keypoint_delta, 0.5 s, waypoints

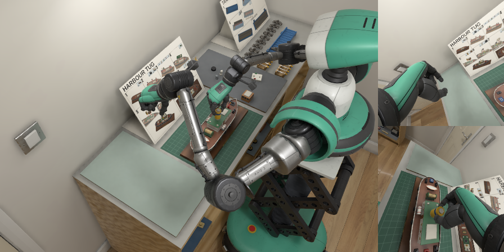R 122 1014 913, 0 100 0, -83 0 -56, 12, tips 15 27 124, 15 62 125, 7 45 62, -10 43 56, -22 42 51. L -105 790 719, 1 100 0, 84 -1 -54, 9, tips 15 -30 124, 15 -64 125, 6 -43 74, -10 -40 66, -22 -39 59. Base. Camera 1155, 0 77 64, 100 0 0

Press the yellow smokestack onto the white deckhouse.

R501504500488500493508500507t501516496i502485495m500500500r500499501l500500500 L501500500502500499494499504t500500500i500500500m500500499r500500499l500500500 B500500500
